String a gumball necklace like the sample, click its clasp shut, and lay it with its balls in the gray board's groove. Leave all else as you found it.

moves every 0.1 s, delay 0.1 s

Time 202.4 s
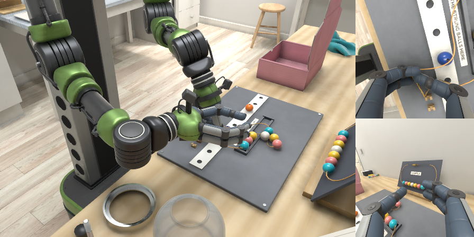C536 R534594373600500498498500400030t500476646i512523647m488523647e424578423 L522627415508598517551510415000t500506628i512501629m488491632e484577504

hold
hold
hold
hold
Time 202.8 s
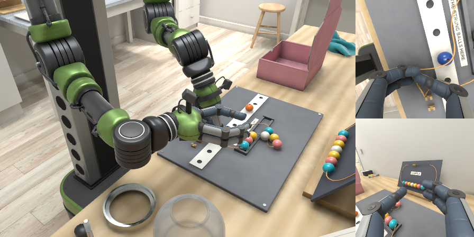C536 R534594373600500498498500400030t500476646i512523647m488523647e424578423 L522627415508598517551510415000t500506628i512501629m488491632e484577504

hold
hold
hold
L500501500501500499500
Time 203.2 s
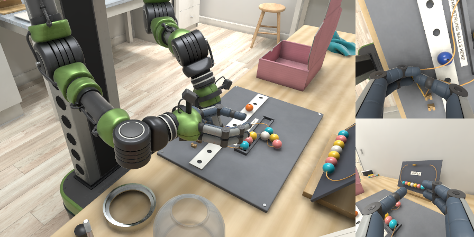C536 R534594373600500498498500400030t500476646i512523647m488523647e424578423 L522627415508598517551510415000t500506628i512501629m488491632e484577504

L499503500503500499500
L499505499504500498500
L499505498504500498500
L498504497
